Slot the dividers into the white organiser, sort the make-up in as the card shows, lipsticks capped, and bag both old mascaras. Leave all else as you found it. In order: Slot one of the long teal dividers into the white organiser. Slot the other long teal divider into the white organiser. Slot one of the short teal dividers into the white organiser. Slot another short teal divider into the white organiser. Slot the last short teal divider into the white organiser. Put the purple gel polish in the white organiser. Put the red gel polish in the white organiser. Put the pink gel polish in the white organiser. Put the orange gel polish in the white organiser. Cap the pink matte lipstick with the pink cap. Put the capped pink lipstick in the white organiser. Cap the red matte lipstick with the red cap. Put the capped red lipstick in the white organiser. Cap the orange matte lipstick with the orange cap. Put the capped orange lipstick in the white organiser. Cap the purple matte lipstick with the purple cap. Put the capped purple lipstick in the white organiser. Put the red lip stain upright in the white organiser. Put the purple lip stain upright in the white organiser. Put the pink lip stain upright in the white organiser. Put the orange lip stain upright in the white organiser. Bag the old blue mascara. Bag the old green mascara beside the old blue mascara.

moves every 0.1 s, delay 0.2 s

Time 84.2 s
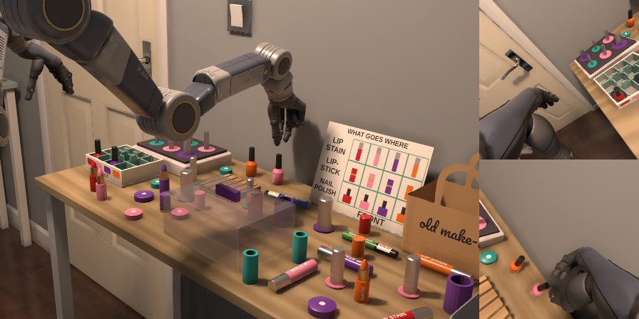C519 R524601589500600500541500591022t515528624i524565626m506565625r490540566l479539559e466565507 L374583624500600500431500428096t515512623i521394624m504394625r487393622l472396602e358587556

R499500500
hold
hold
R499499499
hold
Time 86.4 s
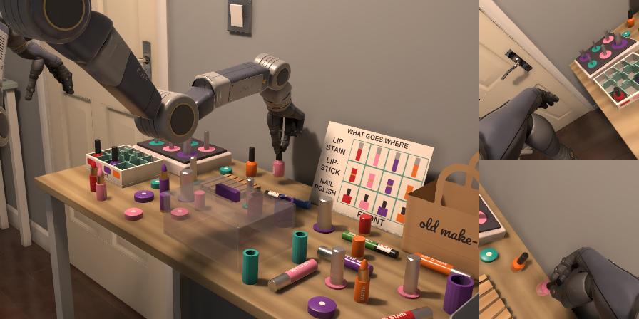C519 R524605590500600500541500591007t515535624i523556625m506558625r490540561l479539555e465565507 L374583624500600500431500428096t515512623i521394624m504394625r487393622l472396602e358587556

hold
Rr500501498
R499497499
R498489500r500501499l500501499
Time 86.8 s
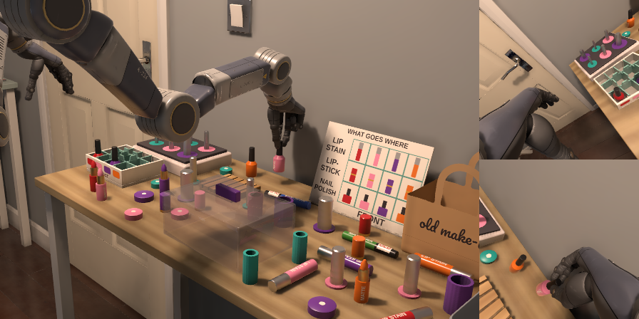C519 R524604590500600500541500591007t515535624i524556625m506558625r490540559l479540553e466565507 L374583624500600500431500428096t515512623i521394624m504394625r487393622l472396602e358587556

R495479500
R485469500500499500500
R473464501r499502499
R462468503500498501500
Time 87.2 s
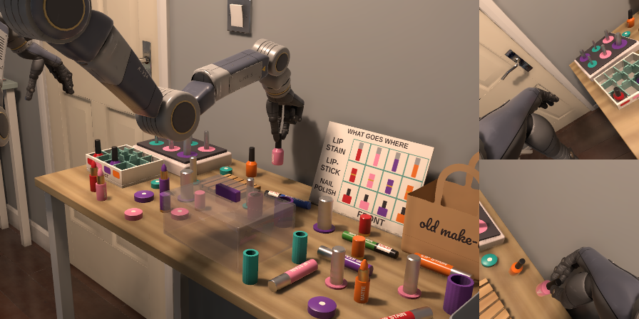C519 R521595590500600500540500592007t515535624i524556625m506558625r490541558l479541552e465565508 L374583624500600500431500428096t515512623i521394624m504394625r487393622l472396602e358587556

R454476504500498501500
R451483503500498501500e480510503
R449487504500497501500
R448492504
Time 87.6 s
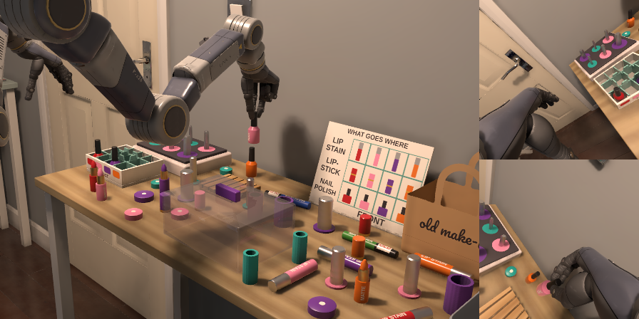C519 R502584592500600500538500593007t515535624i524556625m506558625r490542557l479541552e458568508 L374583624500600500431500428096t515512623i521394624m504394625r487393622l472396602e358587556

R448495504500498500500
R448497504500497500500
R448498504500497501500
R448499504500497501500
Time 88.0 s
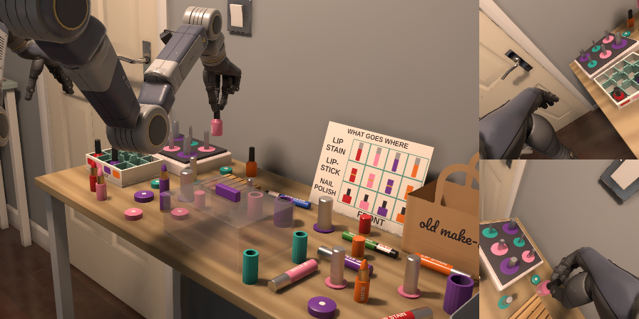C519 R476582594500600501534500594007t515535624i524556625m506558625r490542557l479541552e450573508 L374583624500600500431500428096t515512623i521394624m504394625r487393622l472396602e358587556

R448499504
R448500504500498500500
R448501504500497501500
R448502504500497501500
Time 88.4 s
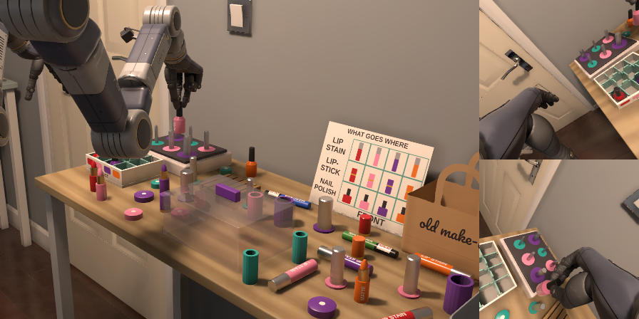C519 R456582596499600501531500595007t515535624i524556625m506558625r490542557l479541552e443575508 L374583624500600500431500428096t515512623i521394624m504394625r487393622l472396602e358587556

R449503504500498501500
R449505503500498501500
R450509503500497500500
R452514503
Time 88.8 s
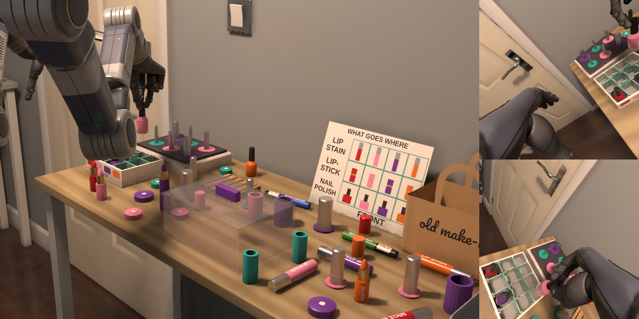C519 R433583598498600500528500596007t515535624i524556625m506558625r490542557l479541552e436576509 L374583624500600500431500428096t515512623i521394624m504394625r487393622l472396602e358587556

R458518503501498501500
R472519501
R487517500500499500500
R495510499
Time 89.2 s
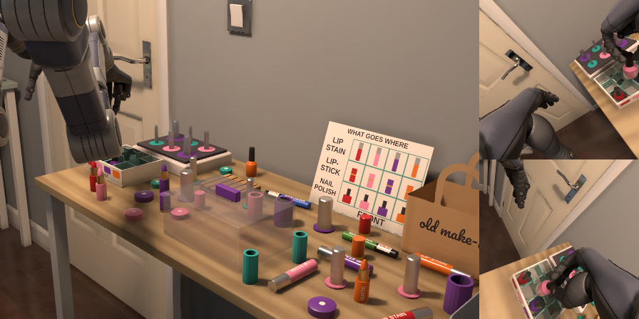C519 R416591600498600501525500597007t515535624i524556625m506558625r490542557l479541552e431577508 L374583624500600500431500428096t515512623i521394624m504394625r487393622l472396602e358587556

R499503499
hold
hold
hold
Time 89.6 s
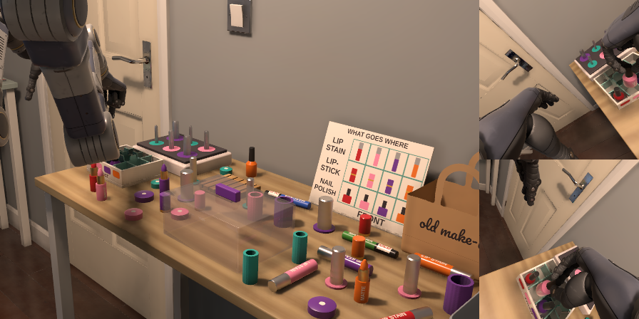C519 R414594600498600500524500597007t515535624i524556625m506558625r490542557l479541552e431577507 L374583624500600500430500428096t515512623i521394624m504394625r487393622l472396602e358587556

R500499498
R501505498
R502516498
R502525498
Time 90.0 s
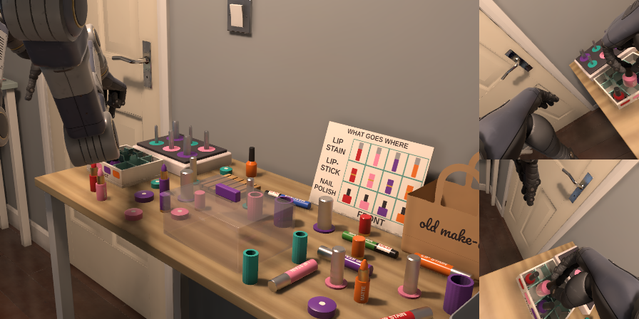C519 R415596600498600500524500597007t515535624i524556625m506558625r490542557l479541552e431578507 L374583624500600500431500428096t515512623i521394624m504394625r487393622l472396602e358587556

R501530498
R500530499
R500523499
R500514499t500503499i500499499m500498499
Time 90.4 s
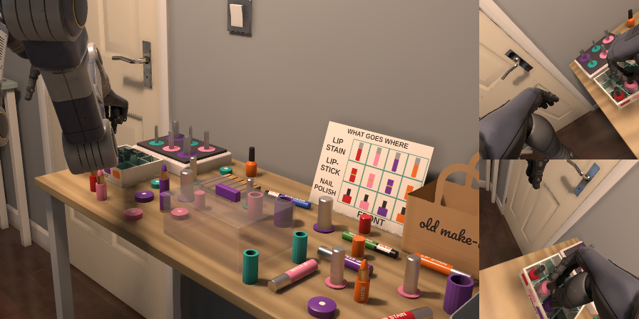C519 R415607600498600500524500597007t515535624i524556625m506558625r490542557l479541552e431580502 L374583624500600500431500428096t515512623i521394624m504394625r487393622l472396602e358587556

R500506498t500501500i500499500m500499500
Rt500498500i500502500m500502500
R500502498t500497500i500503500m500504500
Rt500496500i500505500m500505500
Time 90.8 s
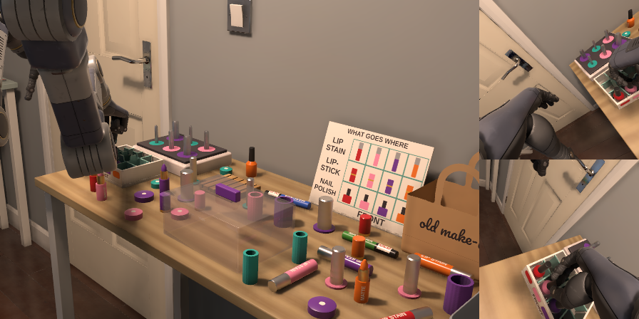C519 R415611600498600501524500597009t515533624i524557625m506558625r490542557l479541552e431581501 L374583624500600500431500428096t515512623i521394624m504394625r487393622l472396602e358587556

hold
Rt500499500i500504500r500499501l500500501
Ri500503500m500501500r500498504
Rm500501500r500499504l500498505
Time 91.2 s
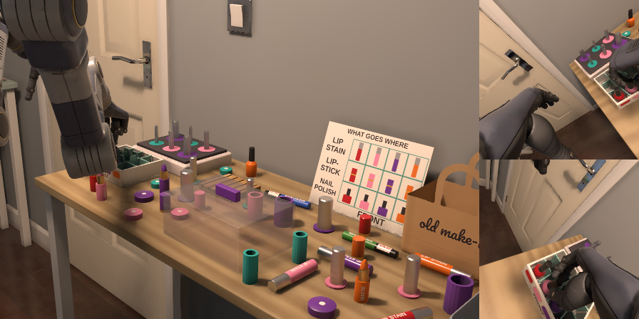C519 R415611600498600500524500597016t515530624i524561625m506563625r490542557l479541552e431581501 L374583624500600500431500428096t515512623i521394624m504394625r487393622l472396602e358587556

R501499498t500499500
Rr500500502l500500503
Rr500500502l500500503
Rl501500502
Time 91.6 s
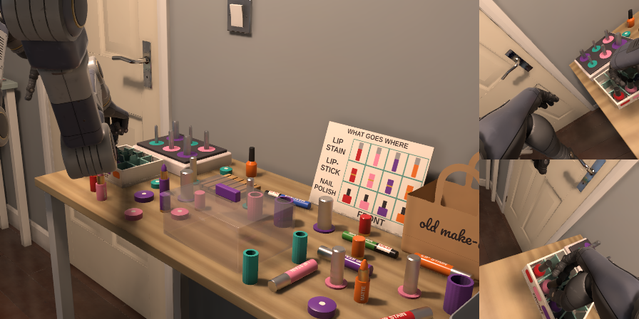C519 R415611599498600500524500597018t515530624i524563625m506564625r490541562l478539557e431581501 L374583624500600500431500428096t515512623i521394624m504394625r487393622l472396602e358587556

Rr500500502l501499502
R500497499r500500502l501500501
R503490499500501500500
R508482499r500500502
R521477499500503500500
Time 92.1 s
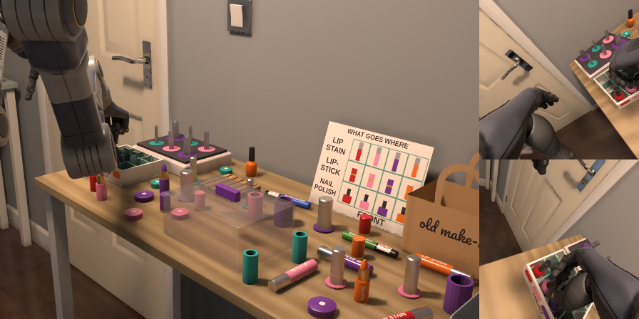C519 R416609599498600500525500597019t515530624i524563625m506564625r490541565l479539559e431581501 L374583624500600500431500428096t515512623i521394624m504394625r487393622l472396602e358587556

R534475500500506500500t500498500i500502500m500502500r500499501
R543480501500507500500
R548487500500508500500
R551491500500508499500
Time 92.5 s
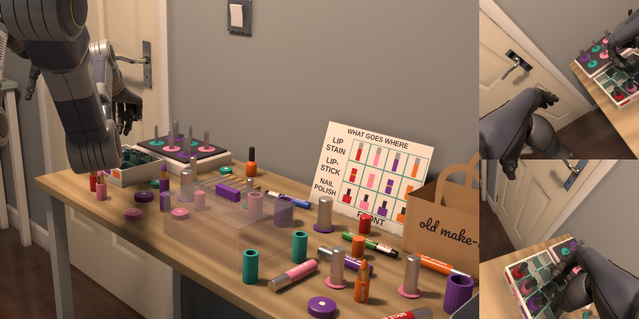C519 R429600600498600500532500595021t515529624i524565625m506565625r490540566l479539559e434579504 L374583624500600500431500428096t515512623i521394624m504394625r487393622l472396602e358587556

R551494501500508499500
R550497501500509500500
R551498500500509500500
R551499500500508499500
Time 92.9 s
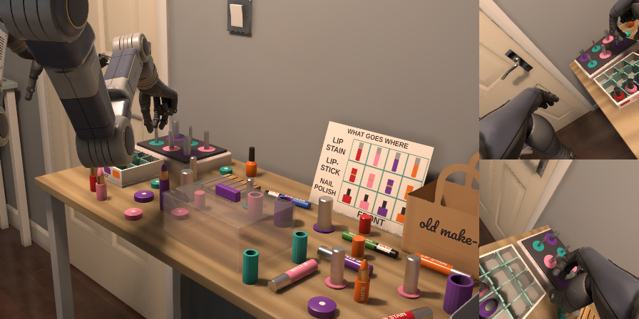C519 R454597601498600500545500589022t515528624i524565625m506565625r490540566l479539559e439578505 L374583624500600500431500428096t515512623i521394624m504394625r487393622l472396602e358587556

R551499501500508499500
R551499501500509499500
R551499501500509499500
R550500500500508499500
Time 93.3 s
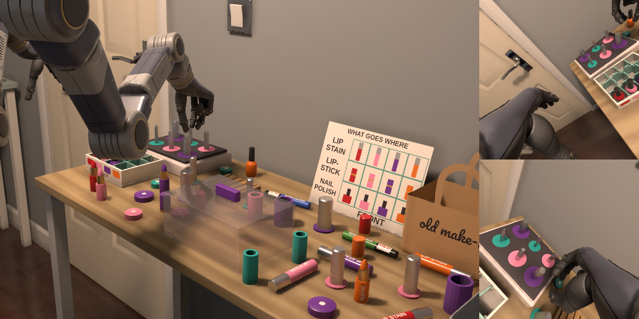C519 R477598602499600500556501583022t515528624i524565625m506565625r490540566l479539559e445574509 L374583624500600500431500428096t515512623i521394624m504394625r487393622l472396602e358587556

R550501500501508499500
R548503500501508500500
R544504500500507500500
R534505500500506499500
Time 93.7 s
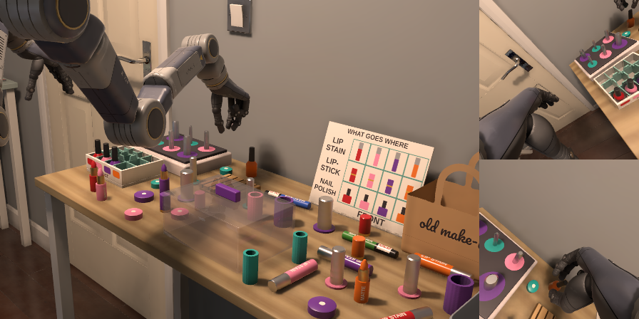C519 R496598603499600500565500576022t515528624i524565625m506565625r490540566l479539559e452568513 L374583624500600500431500428096t515512623i521394624m504394625r487393622l472396602e358587556

R522505500500504499500
R509503499
R502500499
hold
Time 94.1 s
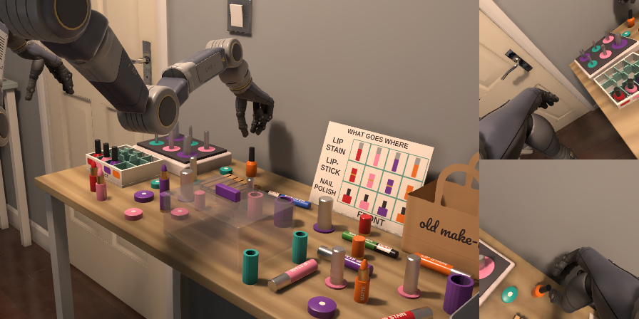C519 R507601603500600499569501572022t515528624i524565625m506565625r490540566l479539559e456564515 L374583624500600500431500428096t515512623i521394624m504394625r487393622l472396602e358587556

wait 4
R499500499
hold
hold
hold
R501511497
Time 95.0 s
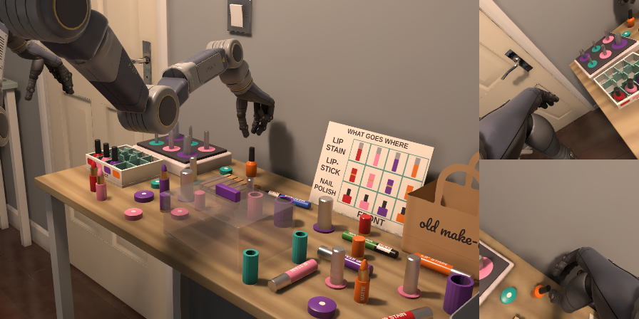C519 R507601604500600500569500572022t515528624i524565625m506565625r490540566l479539559e456564515 L374583624500600500431500428096t515512623i521394624m504394625r487393622l472396602e358587556

R502523495
R501526495
R500521498t500503500i500497500m500496500
R500512499t500504500i500496500
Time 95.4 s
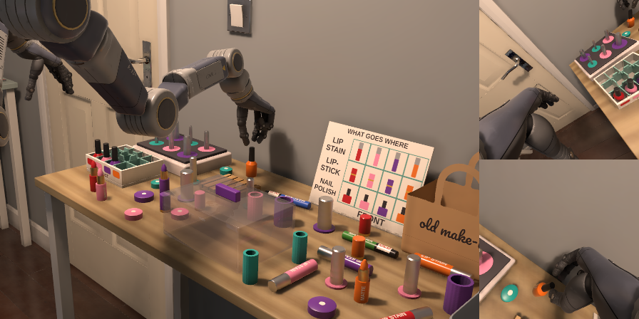C519 R507609603500600500569500572022t515528624i524565625m506565625r490540566l479539559e455566513 L374583624500600500431500428096t515512623i521394624m504394625r487393622l472396602e358587556

R500503499m500496500
Rt500503500i499496500m500495500
Rt500503500i499496500
Ri500496500
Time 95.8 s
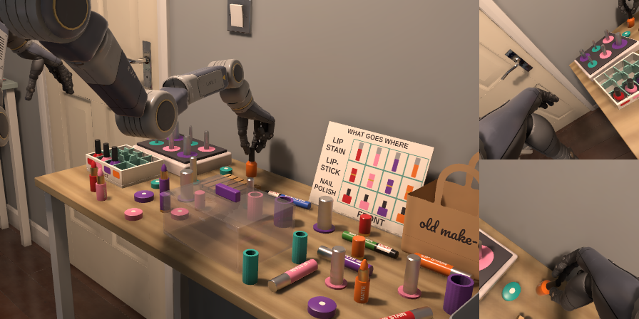C519 R507612603500600500569500572013t515532624i524561625m506560625r490540566l479539559e455566513 L374583624500600500431500428096t515512623i521394624m504394625r487393622l472396602e358587556

Rt500503500
R500492499t500499500i500501500
R500485499t500504499i499499499m500498499r500500498l500500499
R500479499t501505498i499498499m500497498r500500497l500500497
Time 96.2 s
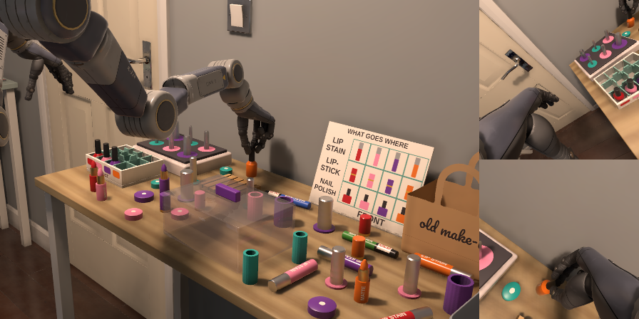C519 R507610603500600500569500572010t515533624i524559625m506558625r490540566l479539559e455566513 L374583624500600500431500428096t515512623i521394624m504394625r487393622l472396602e358587556

R499479498t501506499m500496499l501500497
R499486498t500504499i500498500r500500497
Rt499498501i501501501m500502501r500500503l500500503
Rt499498501m500501501r500500503l500500503
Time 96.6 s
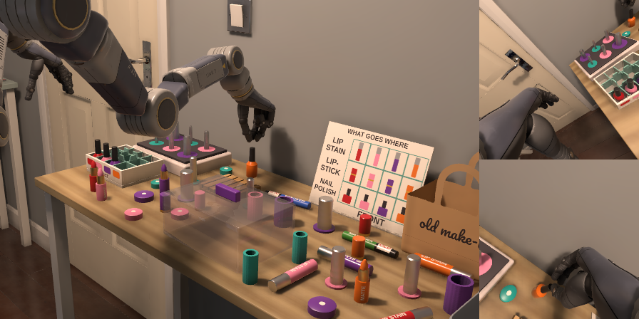C519 R507603603500600500569500572001t516539623i523556624m506554624r490540563l479539556e456565514 L374583624500600500431500428096t515512623i521394624m504394625r487393622l472396602e358587556

Rt500502500i500499500m500499500r500501500l500501500
Rt500499501i500500501m500501501r500500501l500500501
R500500498t500497501i500502501m500504501r500500501
R500501498t500492501i500506500m500508500
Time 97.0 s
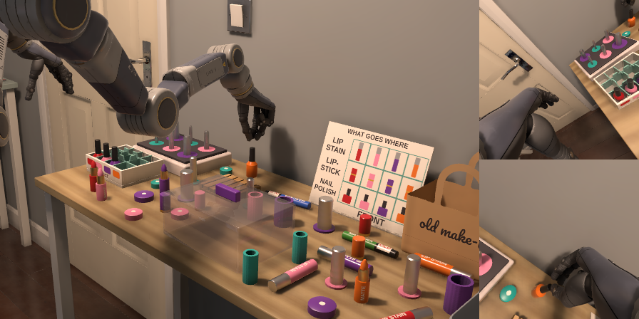C519 R507603603500600500569500572002t515539623i524556625m506555625r490540564l479540558e456565514 L374583624500600500431500428096t515512623i521394624m504394625r487393622l472396602e358587556

R500502498t500491501i500508500m500508500
R500502497t500493500m500506500
R500502497i500504500
R500503498
